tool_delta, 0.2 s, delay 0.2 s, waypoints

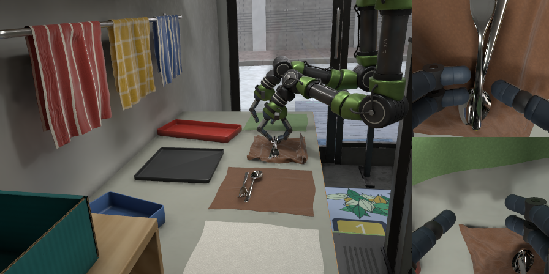R 225 452 1476, 0 100 0, 95 0 -31, 50, tips 0 -34 145, 12 33 147, -12 33 146. L 235 483 1293, -1 100 -5, -98 0 18, 18, tips 0 18 130, 12 -17 131, -12 -17 131. Base. Camera 515, -2 33 94, 100 6 0

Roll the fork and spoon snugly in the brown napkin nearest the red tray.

R500500500500500500501t500500500i500500500m500500500 L519508478500500500501t500500501i500499500m500499500 B500500500
